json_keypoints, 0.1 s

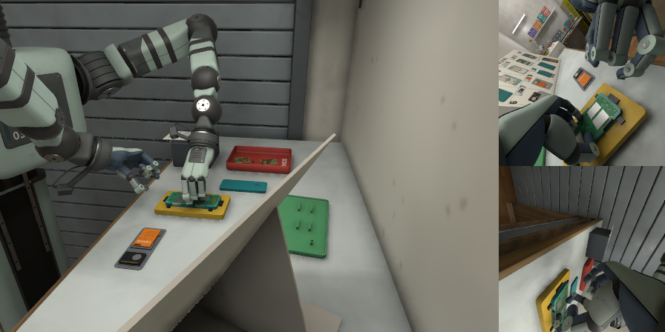R 333 86 55, 74 21 -64, -28 96 -1, 28, tips 13 11 90, 13 67 92, 5 37 62, -8 34 55. L 413 117 20, 1 -1 -100, -28 96 -1, 14, tips 14 -20 91, 14 -57 92, 6 -37 63, -8 -34 56. Base. Camera 773 -390 376, -37 83 -41, 91 41 1
{"right": {"points": [244.8, 60.8, 132.4, 340.1, 62.7, 55.7, 326.7, 108.9, 55.2], "thumb": [13.0, 11.2, 90.4], "index": [13.2, 67.4, 91.9], "middle": [5.0, 36.5, 62.3], "ring": [-8.2, 33.6, 55.3]}, "left": {"points": [411.5, 117.2, 140.1, 407.7, 133.0, 20.0, 417.4, 100.2, 20.2], "thumb": [13.8, -20.1, 90.9], "index": [14.2, -56.9, 92.0], "middle": [5.5, -36.8, 62.7], "ring": [-8.5, -33.7, 55.8]}, "base": [0.0, 0.0, 0.000]}

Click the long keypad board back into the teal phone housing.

{"right": {"points": [244.8, 60.7, 132.3, 340.2, 62.4, 55.7, 326.7, 108.8, 55.2], "thumb": [13.3, 10.7, 90.2], "index": [13.2, 67.5, 91.9], "middle": [5.0, 36.4, 61.8], "ring": [-8.3, 33.6, 55.4]}, "left": {"points": [411.7, 116.7, 134.5, 409.4, 127.5, 14.4, 416.2, 104.7, 14.6], "thumb": [14.8, -31.1, 86.9], "index": [16.2, -45.9, 87.0], "middle": [5.5, -36.8, 60.7], "ring": [-8.5, -33.7, 53.8]}, "base": [-0.2, -0.2, 0.000]}
